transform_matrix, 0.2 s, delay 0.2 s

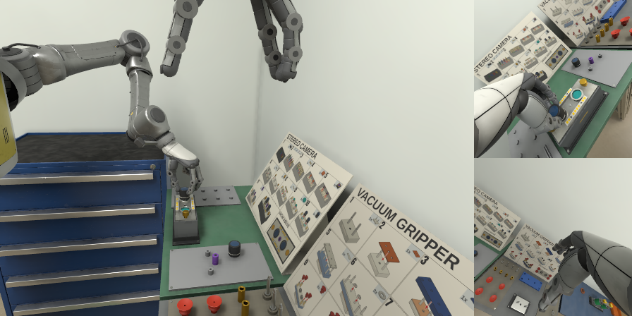R 568 -336 499, 0 0 -100, 100 0 0, 104, tips 9 -10 133, 25 112 135, 7 113 135, -11 113 131. L 526 190 109, 0 1 -100, -93 38 0, 24, tips 15 -30 134, 26 -69 135, 6 -71 135, -12 -46 60. Base. Camera 516 -672 509, 19 93 -32, 98 -18 4
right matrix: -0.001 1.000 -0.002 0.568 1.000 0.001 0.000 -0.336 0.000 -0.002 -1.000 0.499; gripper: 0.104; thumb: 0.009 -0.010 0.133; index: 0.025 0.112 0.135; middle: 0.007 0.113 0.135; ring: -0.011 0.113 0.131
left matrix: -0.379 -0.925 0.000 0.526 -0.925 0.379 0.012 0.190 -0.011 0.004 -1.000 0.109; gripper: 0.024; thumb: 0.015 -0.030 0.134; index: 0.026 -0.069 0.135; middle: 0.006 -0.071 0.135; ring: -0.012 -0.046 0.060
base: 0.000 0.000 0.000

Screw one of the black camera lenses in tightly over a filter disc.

right matrix: -0.001 1.000 -0.003 0.569 1.000 0.001 0.000 -0.335 0.000 -0.003 -1.000 0.499
left matrix: -0.969 -0.245 0.007 0.527 -0.245 0.969 -0.002 0.191 -0.006 -0.003 -1.000 0.108; gripper: 0.009; thumb: 0.014 -0.047 0.129; index: 0.024 -0.060 0.132; middle: 0.006 -0.063 0.132
base: 0.000 0.000 0.001
